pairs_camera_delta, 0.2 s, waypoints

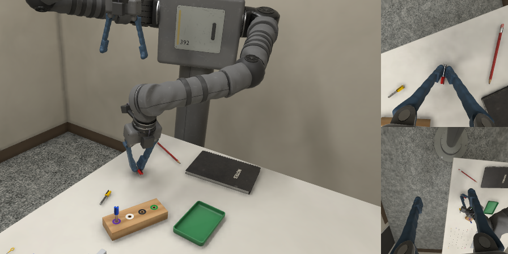R -214 -240 1018, -9 89 44, 97 18 -17, 124. L -165 118 981, -22 76 62, 84 -17 51, 5. Camera 574, 9 -89 -44

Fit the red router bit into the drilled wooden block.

L: position x=+20 y=-18 z=+4 rotation rx=-1.5 ry=-4.0 rz=-5.8 grip=+1
